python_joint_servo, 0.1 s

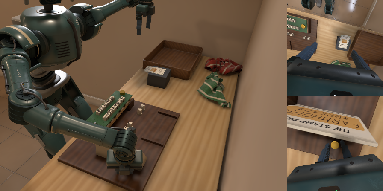R joints 81 43 -96 58 -71 81 -104, 547 -314 30, -13 29 -95, 91 42 0, 34. L joints 122 62 -87 112 -63 112 -124, 356 278 335, 0 0 -100, 0 100 0, 110. Torso joints 359. Base. Camera 781 -811 715, -29 78 -55, 92 38 6
right.servo_j([1.418, 0.755, -1.669, 1.004, -1.236, 1.407, -1.818])
right.gripper.move(0.034)
left.servo_j([2.130, 1.088, -1.525, 1.959, -1.099, 1.958, -2.170])
left.gripper.move(0.110)
torso.move(0.359)
base.move(0.000, 0.000, 0.000)

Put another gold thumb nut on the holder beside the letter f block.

right.servo_j([1.418, 0.755, -1.669, 1.005, -1.237, 1.407, -1.817])
right.gripper.move(0.000)
